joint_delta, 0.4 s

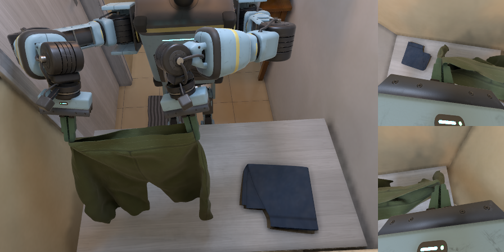R joints 131 48 -85 95 81 -102 38, 521 -315 566, 53 -20 -82, 1 -97 24, 3. L joints 132 4 -89 72 84 -101 60, 529 14 555, 54 20 -82, 1 -97 -23, 2. Torso joints 506. Base. Camera 814 7 1153, -46 -1 -89, 4 100 -3

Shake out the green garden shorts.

R500500500500499500500501 L500500500500500499500498 B500500500
